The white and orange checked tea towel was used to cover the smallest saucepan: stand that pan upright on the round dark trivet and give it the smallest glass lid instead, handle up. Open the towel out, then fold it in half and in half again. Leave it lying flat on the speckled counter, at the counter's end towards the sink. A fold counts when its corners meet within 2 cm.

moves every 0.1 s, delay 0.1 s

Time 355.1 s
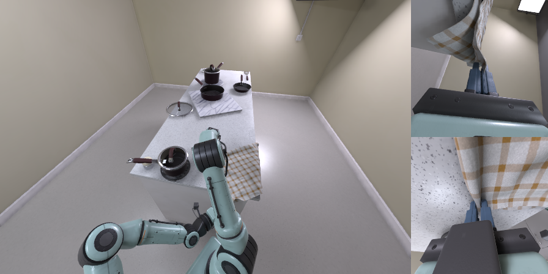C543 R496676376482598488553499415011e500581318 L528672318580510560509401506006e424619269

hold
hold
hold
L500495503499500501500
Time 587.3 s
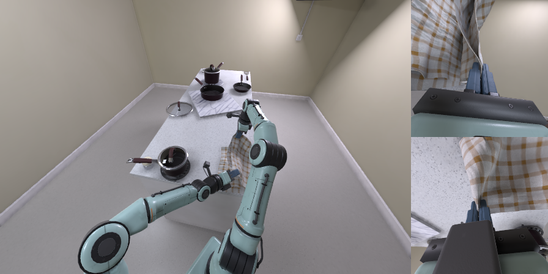C543 R546644404491599513483511402007e547585321 L535647343576535555551416483007e437599267

R482518502498500500500 L485517503498499500500
R484516502 L487516502498499500500
R487514502 L489512502
R492508501 L494508501
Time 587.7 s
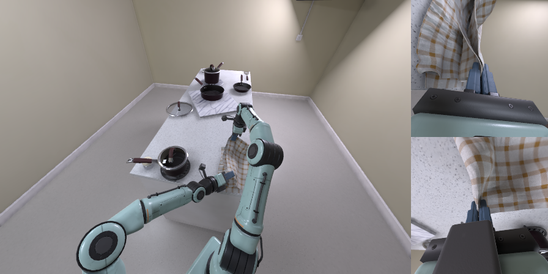C543 R541649404491599511483509402007e546586323 L531652344575537555552416485007e434602267

hold
hold
hold
hold
R503496499 L503494499
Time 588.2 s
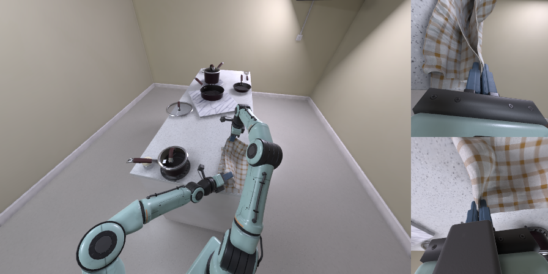C543 R539651404491599511482510402007e545586323 L530654344575537555552416486007e433604267

R506492499500500501500 L507488499501501500500
R512485498 L512479498502501501500
R516481498501500501500 L516473497503501501500
R518478497 L518468497504501501500
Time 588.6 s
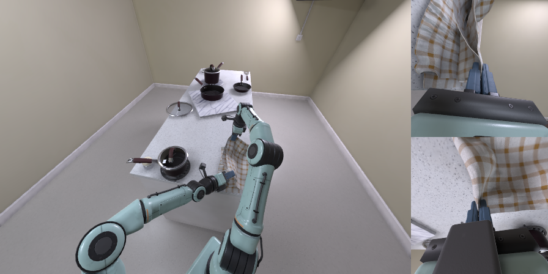C543 R543647404490599511482510402007e546586322 L533648344575536555552416484007e436600266

R519477497501500501500 L519467496504501501500
R519478497501500501500 L520468497505502501500
R521478497 L521469496505502501500
R522479497502500501500 L523472496506503501500
